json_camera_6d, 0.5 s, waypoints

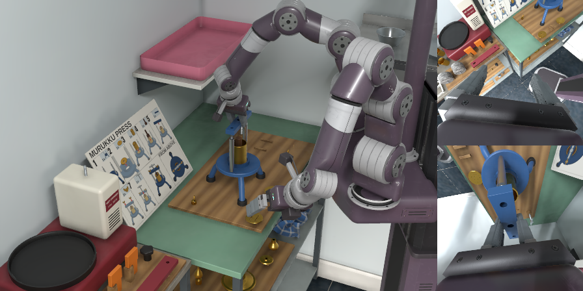R 65 -81 2108, 19 55 81, -92 -20 35, 30. L 124 158 1551, -41 36 84, 91 6 41, 94. Base. Camera 1269, 0 -86 -50
{"right": {"position": [0.065, -0.081, 2.108], "rotation": [-0.357, 0.809, -0.467, -0.915, -0.203, 0.348], "gripper": 0.030}, "left": {"position": [0.124, 0.158, 1.551], "rotation": [-0.096, -0.931, 0.352, 0.908, 0.063, 0.413], "gripper": 0.094}, "base": [0.000, 0.000, 0.000]}

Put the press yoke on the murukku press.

{"right": {"position": [0.065, -0.060, 2.119], "rotation": [-0.356, 0.810, -0.466, -0.916, -0.203, 0.347], "gripper": 0.020}, "left": {"position": [0.123, 0.158, 1.551], "rotation": [-0.095, -0.931, 0.352, 0.908, 0.063, 0.414], "gripper": 0.094}, "base": [0.000, 0.000, 0.000]}
